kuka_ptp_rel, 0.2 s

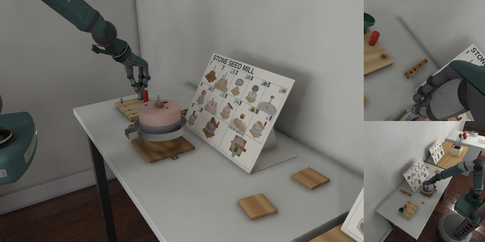R joints -29 11 122 10 1, 489 254 194, 0 1 -100, 88 47 0, 1, tips 16 39 125, 24 55 126, 7 55 126. Torso joints 659. Base. Camera 365 -887 579, 21 88 -42, 97 -25 -5

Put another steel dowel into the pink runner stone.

PTP_REL {A1 4.49, A2 -2.85, A3 2.57, A4 -0.21, A5 -0.30}
GRIP(0.0)
